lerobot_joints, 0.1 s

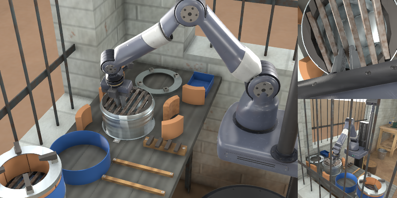R joints -15 49 73 -16 63 113, 565 81 122, 0 -26 -97, -100 0 0, 12. Torso joints 487. Base. Camera -24 1280 1073, 30 -76 -57, -93 -35 -2
{"j1.pos": -15.2, "j2.pos": 49.0, "j3.pos": 73.5, "j4.pos": -16.3, "j5.pos": 62.5, "j6.pos": 113.4, "grip.pos": 10, "t1.pos": 487.5, "forward.pos": 0.0, "left.pos": 0.0, "turn_left.pos": 0.0}

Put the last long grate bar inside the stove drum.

{"j1.pos": -15.3, "j2.pos": 49.0, "j3.pos": 73.5, "j4.pos": -16.3, "j5.pos": 62.5, "j6.pos": 113.5, "grip.pos": 24, "t1.pos": 487.5, "forward.pos": 0.0, "left.pos": 0.0, "turn_left.pos": 0.0}
